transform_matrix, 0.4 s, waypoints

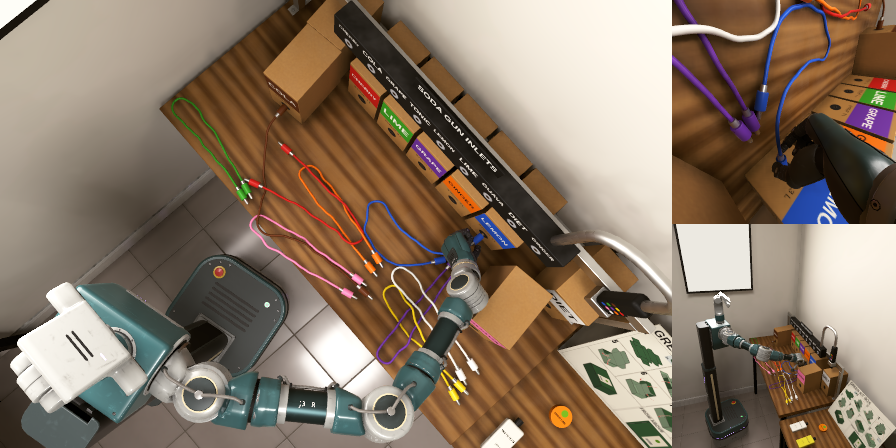R 631 -501 53, 64 -40 -66, 16 90 -40, 8, tips 15 31 124, 16 62 126, 6 44 74, -10 40 66, -22 39 59. Base. Camera 384 -238 1338, 7 4 -100, 56 -83 1
matrix: -0.755 0.155 0.637 0.631 -0.153 0.903 -0.402 -0.501 -0.637 -0.401 -0.658 0.053; gripper: 0.008; thumb: 0.015 0.031 0.124; index: 0.016 0.062 0.126; middle: 0.006 0.044 0.074; ring: -0.010 0.040 0.066; little: -0.022 0.039 0.059
base: 0.000 0.000 0.000

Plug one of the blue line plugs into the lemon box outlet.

gripper: 0.001; thumb: 0.015 0.033 0.123; index: 0.016 0.057 0.126; middle: 0.006 0.044 0.075; little: -0.021 0.039 0.060
